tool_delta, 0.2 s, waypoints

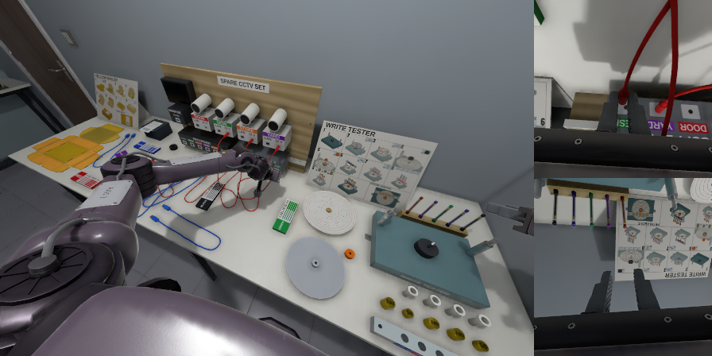R 531 344 229, 12 61 78, -99 0 16, 26. L 26 585 573, 28 77 58, -90 0 44, 11. Base. Head 24 46. Camera 659, 0 72 69, 100 0 0

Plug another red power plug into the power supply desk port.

R500500500 L493507511497500497489 B500500500
